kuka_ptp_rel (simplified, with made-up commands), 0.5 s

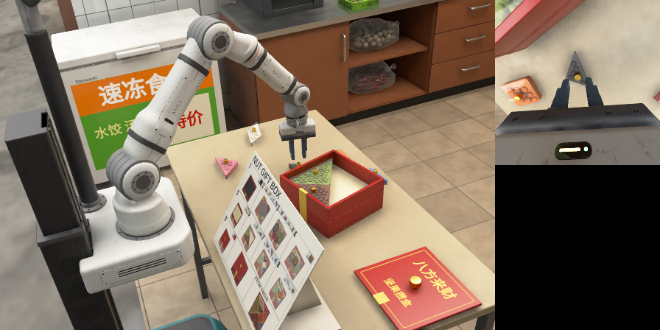R joints -17 40 99 0 41 119, 594 162 72, 0 1 -100, -98 22 0, 27. Torso joints 494. Base. Camera 42 -1162 983, 23 81 -55, 94 -33 -9

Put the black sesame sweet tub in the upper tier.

PTP_REL {A1 0.01, A2 3.09, A3 0.01, A4 0.03, A5 -3.08, A6 -0.05}
